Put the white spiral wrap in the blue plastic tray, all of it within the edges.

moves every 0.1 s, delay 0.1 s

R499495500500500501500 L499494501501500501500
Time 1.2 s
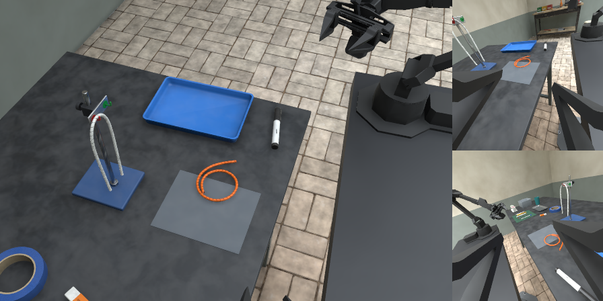C549 R559636431442518421420502560066 L518659313487527595592539501066

R497496499501499501500
R494496498504497501500
R487496494509493502500 L498494502502500501500
R479495491516489503495 L498493502
R469495487524484507500
R460496484532480511496
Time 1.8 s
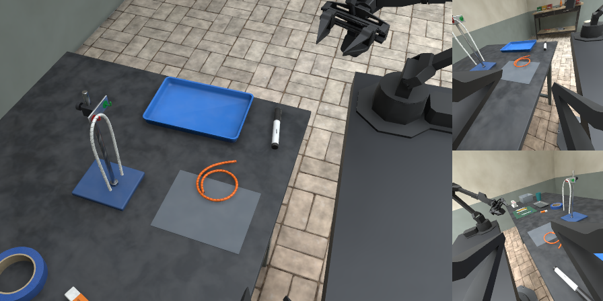C549 R556637430446524419417499555061 L518659313487528595592539501066

R451496481538478516500
R444496480541478521497
R440496479542479525500
R437496479541479529497
R436496479541480531500
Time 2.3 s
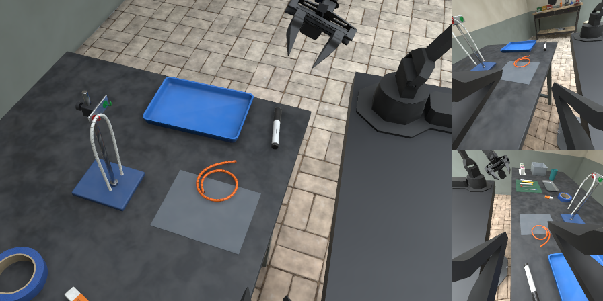C549 R539639423461554425409463521054 L518659313487528595592539501066

R435495478540480533497
R434493478539480534500
R432492478539480535496
R431491479538481536500
R430490479538481537500
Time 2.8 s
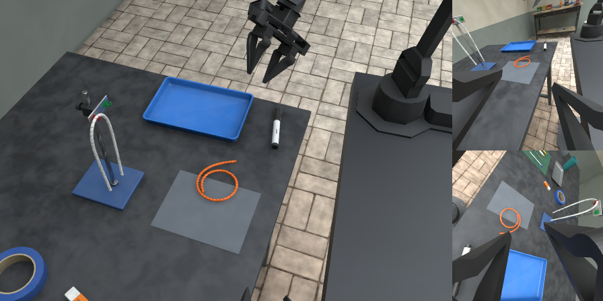C549 R512641414451572451437432463044 L518659313487528595592539501066

R430489478537481537500
R431488477537480537500
R433487476537480536500
R433486476537480536500
R434485476537481536500
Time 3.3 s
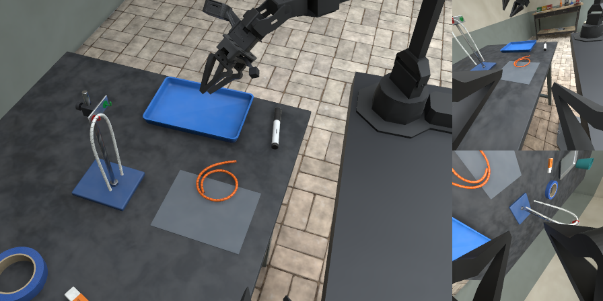C549 R489643407432566469479441422044 L518659313487528595592539501066

R434484476536481536500
R440483477532483533500
R449482478528485529500
R461482482521488523500
R473481486515491518500
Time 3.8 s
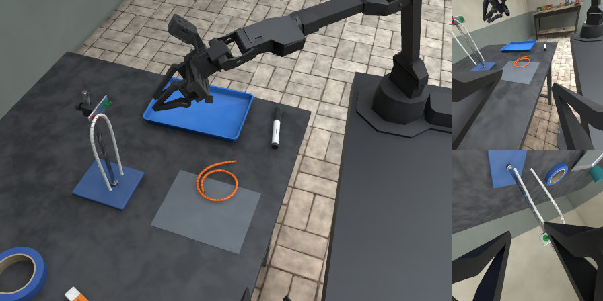C549 R463643398413544476520487403044 L518659313487528595592539501066

R484481490
R491481493504497508500
R496481495
hold
hold
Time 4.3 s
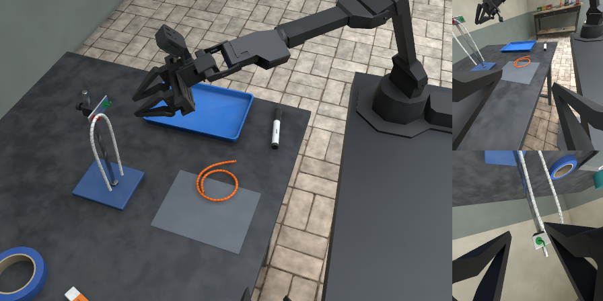C549 R458643396411538476526500403044 L518659313487528595592539501066

R496483494
R491484491
R484485486499499504500
R478486482
R474487479
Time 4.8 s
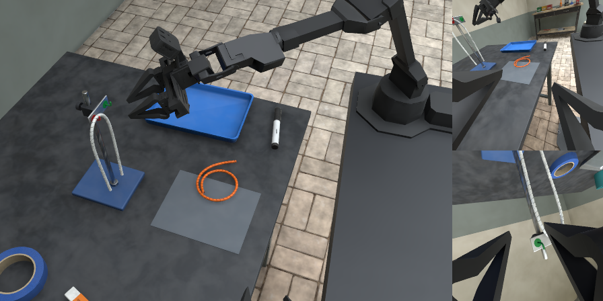C549 R453644393410538476526501404044 L518659313487528595592539501066

R473488478
R476487479
R480486482498499503469
R487484486
hold
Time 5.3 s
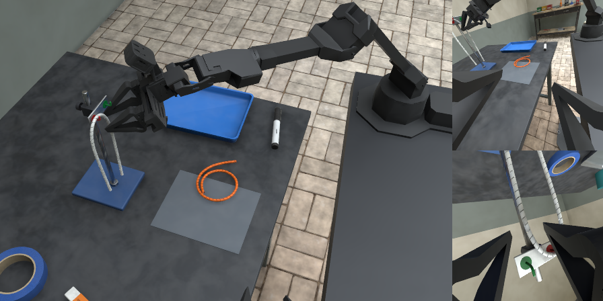C549 R444646387411538476527501404013 L518659313487528595592539501066

hold
R501480497499499504487
R501480497
hold
hold
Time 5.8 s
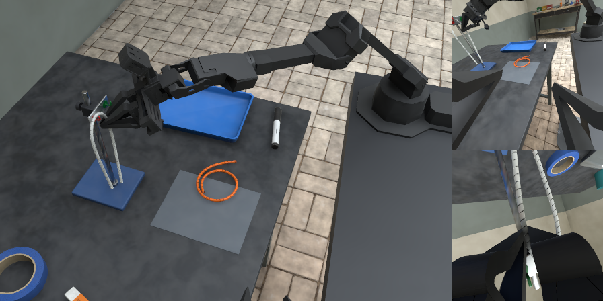C549 R443646386411538476527501404003 L518659313487528595592539501066

hold
hold
R508477496
R514473493
R522466491
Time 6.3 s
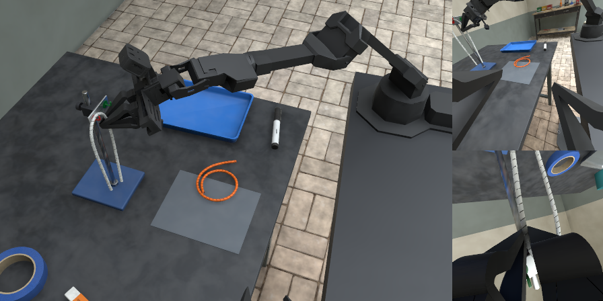C549 R443648386411539476527501404003 L518659313487528595592539501066

R528450489
R529436489497499506500
R527430491
R525428493
R523427495
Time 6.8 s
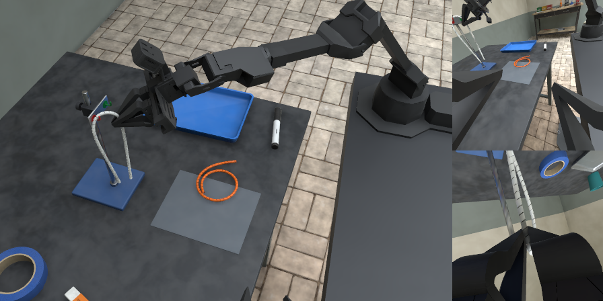C549 R452639382411539476527501404003 L518659313487528595592539501066

R520429495
R518433496
R514444498
R511453500
hold
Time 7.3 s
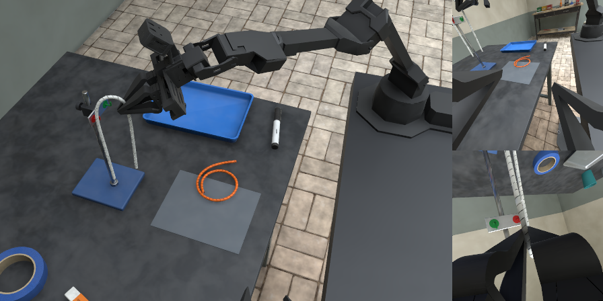C549 R455630381411540476527501404003 L518659313487528595592539501066

hold
hold
R509461501
R514461503498499505500
R522462506499499504500
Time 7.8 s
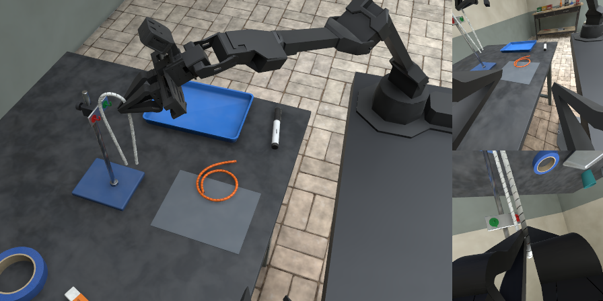C549 R456628381411540476527501404003 L518659313487528595592539501066

R534467510501498501500
R543471515503497499500
R549475526505496496500
R551479538507495494500
R549485549508495493500
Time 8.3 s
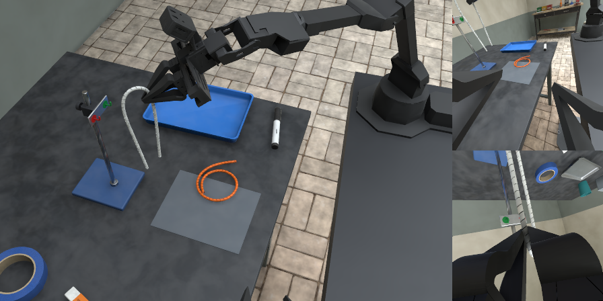C549 R470627387416548476531507405003 L518659313487528595592539501066

R546491559508496492500
R543495563508497491500
R543497563508497491500
R544497560508496491500
R544497558509496491500
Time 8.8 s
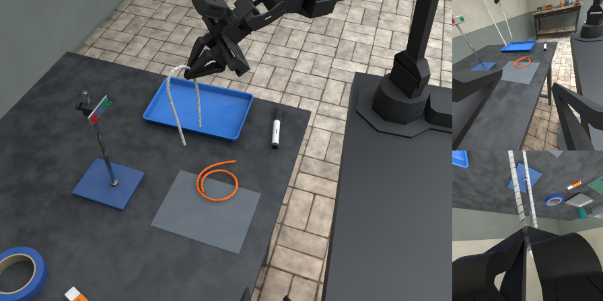C549 R485631409426564479539515409003 L518659313487528595592539501066

R545498558509496490500
R545501557509496490500
R541505554508496491500
R535510547507497492500
R524518534505498494500
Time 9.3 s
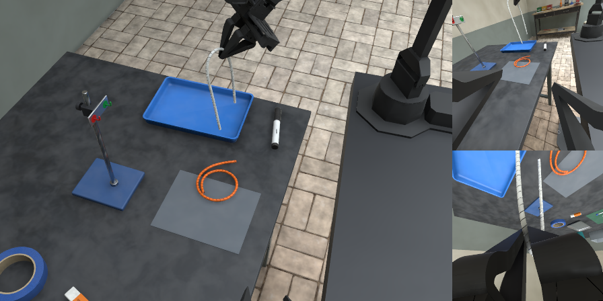C549 R500637431438577485547521414003 L518659313487528595592539501066

R513526522503499496500
R502531513502499498500
R493532510502500500500
R485534511502500500500
R479537514503501499500
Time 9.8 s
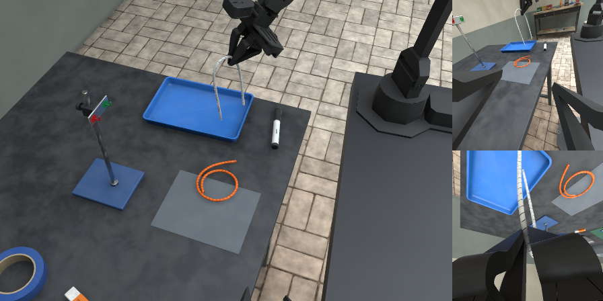C549 R501651437443581488549522416003 L518659313487528595592539501066

R474535517504501499500
R472533519504501499500
R470530519504501499500
R467525520503500500500
R465523521502500500500
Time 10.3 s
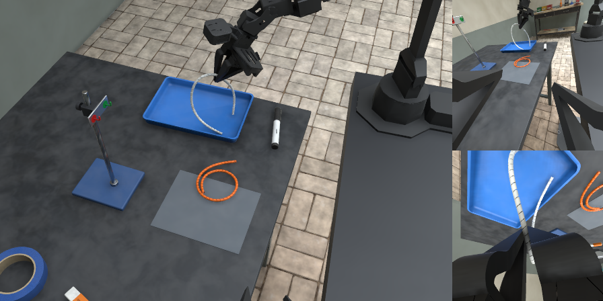C549 R492667443447585493550524417003 L518659314487528595592539501066

R464522521502500500500
R464522521
R464522519502501501500
R463523519502500501500
R463523519502500500500
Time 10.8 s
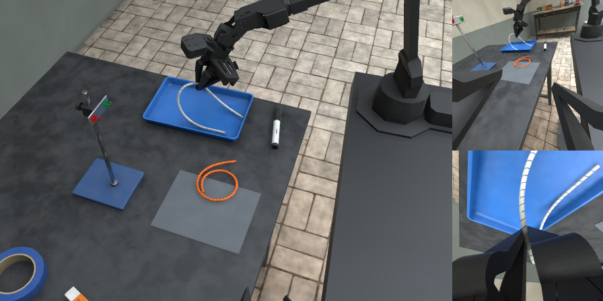C549 R481681451451587495551524417003 L518659314487528595592539501066

R465522520502500500500
R468519519502501500500
R473514516
R477507512
R483499508
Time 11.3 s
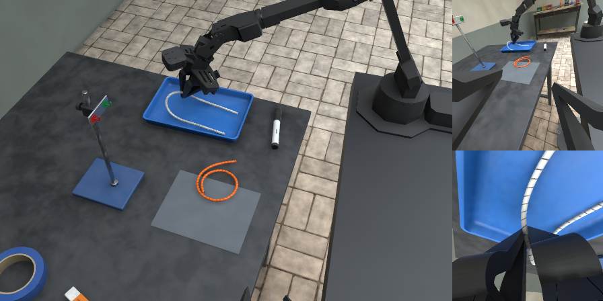C549 R471693456454589498551524418003 L518659314487528595592539501066

R488493505501500503500
hold
hold
R493487501500500503517
hold
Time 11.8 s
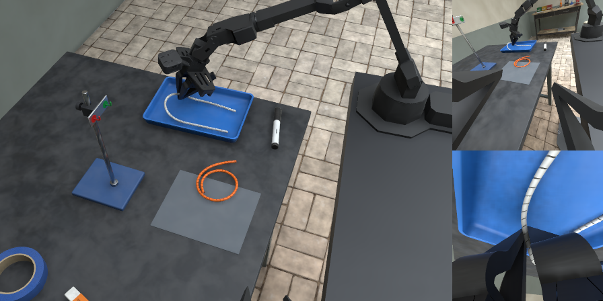C549 R470694457454589498552525418011 L518659314487528595592539501066

hold
hold
R493488501500500504508
hold
R493488501500500503506
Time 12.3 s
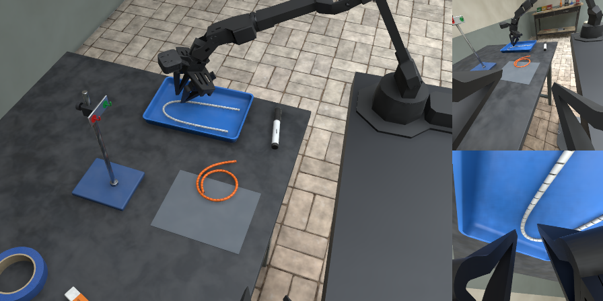C549 R470694457454589498552525418028 L518659314487528595592539501066

R496483501500500503500
R500475501500500503514
R505461501
R511442501500500504510
R518426502
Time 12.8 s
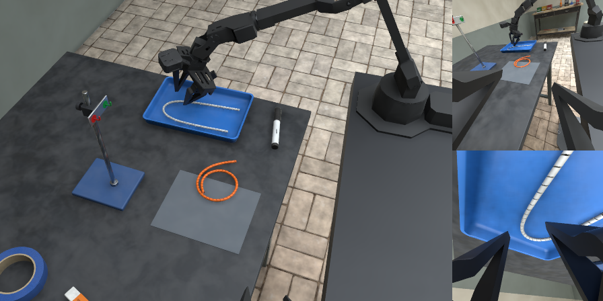C549 R472690457455590498552524418058 L518659314487528595592539501066

R525418502500500505506
R528418503
R528422503500500504500
R524432503
R519444503
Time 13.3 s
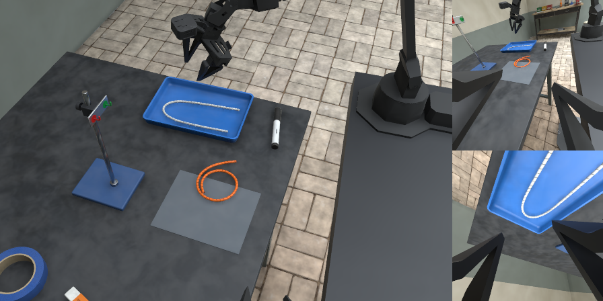C549 R481666458455589498552525418064 L518659314487528595592539501066

R513457503
hold
hold
hold
R499479502
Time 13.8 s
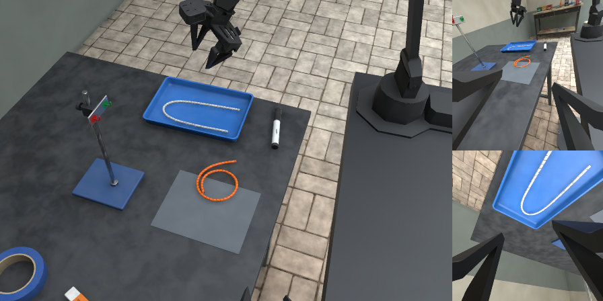C549 R485661458456590498552524418064 L518659314487527595592539501066

hold
hold
hold
hold
hold
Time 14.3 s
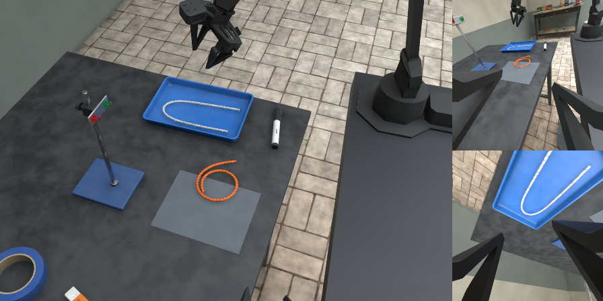C549 R485661458456590498552524418064 L518659314487527595592539501066

hold
hold
hold
hold
hold
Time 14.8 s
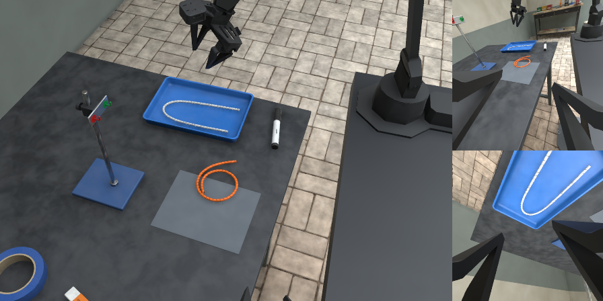C549 R485661458456590498552524418064 L518659314487527595592539501066

done
